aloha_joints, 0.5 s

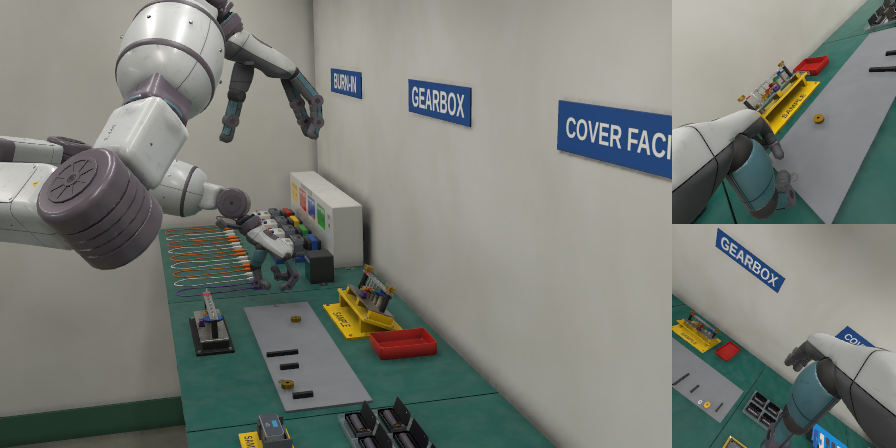R joints 112 59 -48 117 -104 105 -131, 630 -290 539, 0 0 -100, 100 0 0, 119, tips 21 -14 152, 30 130 154, 6 130 155. L joints 96 59 -89 82 95 -39 -16, 806 372 49, -3 -4 -100, -83 55 0, 10, tips 24 -37 134, 26 -80 135, 9 -54 92. Torso joints 472. Base. Camera 266 -1655 691, 32 92 -22, 94 -34 -2
[1.673, 1.030, -1.552, 1.435, 1.664, -0.683, -0.275, 0.08, 0.024, -0.037, 0.134, 0.026, -0.080, 0.135, 0.009, -0.054, 0.092, 1.950, 1.038, -0.831, 2.043, -1.811, 1.826, -2.291, 1.00, 0.021, -0.014, 0.152, 0.030, 0.130, 0.154, 0.006, 0.130, 0.155, 0.472, 0.000, 0.000, 0.000]

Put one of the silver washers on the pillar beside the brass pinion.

[1.610, 1.007, -1.544, 1.395, 1.659, -0.633, -0.298, 0.06, 0.023, -0.038, 0.133, 0.026, -0.079, 0.136, 0.009, -0.054, 0.093, 1.950, 1.039, -0.831, 2.044, -1.811, 1.826, -2.291, 1.00, 0.021, -0.014, 0.152, 0.030, 0.130, 0.154, 0.006, 0.130, 0.155, 0.472, 0.000, 0.000, 0.000]
